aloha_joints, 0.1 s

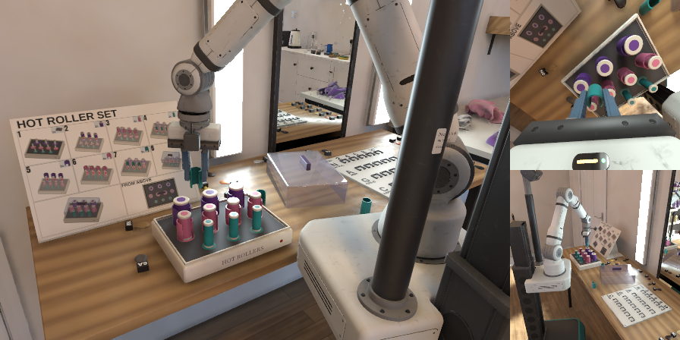R joints -57 23 112 0 43 73, 320 405 170, 1 1 -100, -28 -96 -1, 28. Torso joints 489. Base. Camera -446 467 533, 88 -23 -41, -24 -97 3
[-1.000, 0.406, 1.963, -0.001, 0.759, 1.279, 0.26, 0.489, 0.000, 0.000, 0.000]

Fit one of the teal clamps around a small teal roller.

[-1.086, 0.346, 2.049, 0.005, 0.743, 1.047, 0.18, 0.489, 0.000, 0.000, 0.000]
